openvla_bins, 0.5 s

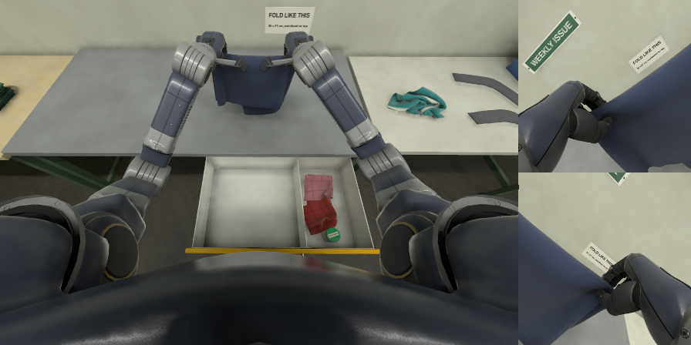R 96 -364 568, 0 -10 100, -7 -99 -10, 2, tips 17 43 122, 20 60 126, 4 60 126, -13 55 121, -27 56 109. L -120 -364 568, 0 -10 99, -7 99 10, 3, tips 17 -43 121, 21 -62 125, 4 -61 125, -13 -55 122, -28 -57 109. Base. Head 0 64. Camera 1476, 0 -43 -90

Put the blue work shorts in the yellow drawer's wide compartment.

128 159 150 132 128 128 0 128 128 128 128 128 128 128 128 128 128 128 128 128 128 128 128 160 149 130 128 128 0 128 128 128 128 128 128 128 128 128 128 128 128 128 128 128 128 128 128 128 128
